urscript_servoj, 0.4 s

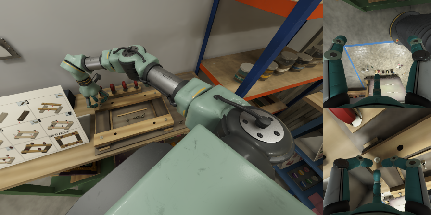R joints 88 7 -104 48 -110 93 6, 639 -80 82, 0 0 -100, -99 -10 0, 24, tips 0 -20 133, 17 10 133, -17 10 133. L joints -10 121 12 122 -89 89 -82, 347 396 281, 0 0 -100, 0 -100 0, 142, tips 0 82 147, 71 -41 147, -71 -41 147. Torso joints 429. Base. Head -42 52. Camera 82 -48 597, 45 -42 -79, -68 -74 0
servoj([1.5324, 0.1273, -1.8076, 0.8340, -1.9243, 1.6260, 0.1068]) # right
rq_move(212) # right
set_thumb([0.000, -0.020, 0.133]) # right
set_index([0.017, 0.010, 0.133]) # right
set_middle([-0.017, 0.010, 0.133]) # right
servoj([-0.1716, 2.1168, 0.2053, 2.1293, -1.5554, 1.5453, -1.4260]) # left
rq_move(0) # left
set_thumb([0.000, 0.082, 0.147]) # left
set_index([0.071, -0.041, 0.147]) # left
set_middle([-0.071, -0.041, 0.147]) # left
set_torso([0.429])
set_base([0.000, 0.000, 0.0000])
set_head([-0.7410, 0.9081])

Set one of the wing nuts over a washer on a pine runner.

servoj([1.5521, 0.1305, -1.8084, 0.8435, -1.9191, 1.6442, 0.1030]) # right
set_index([0.017, 0.010, 0.132]) # right
set_middle([-0.018, 0.010, 0.133]) # right
set_base([0.000, 0.000, 0.0003])
